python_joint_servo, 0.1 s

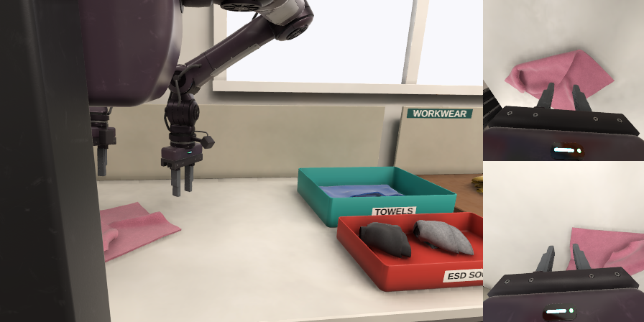R joints 91 29 -122 103 -57 -7 110, 424 -113 925, 2 3 -100, -79 61 0, 36. L joints 95 24 -117 92 -69 10 48, 447 112 969, -15 3 -99, 93 -34 -15, 36. Torso joints 861. Base. Camera -374 -174 1210, 96 -12 -25, -12 -99 2
right.servo_j([1.594, 0.513, -2.125, 1.806, -0.995, -0.115, 1.914])
right.gripper.move(0.036)
left.servo_j([1.650, 0.411, -2.049, 1.611, -1.202, 0.178, 0.832])
left.gripper.move(0.036)
torso.move(0.861)
base.move(0.000, 0.000, 0.000)

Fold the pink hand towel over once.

right.servo_j([1.575, 0.493, -2.117, 1.805, -1.006, -0.134, 1.969])
left.servo_j([1.642, 0.331, -2.077, 1.507, -1.166, 0.171, 0.670])
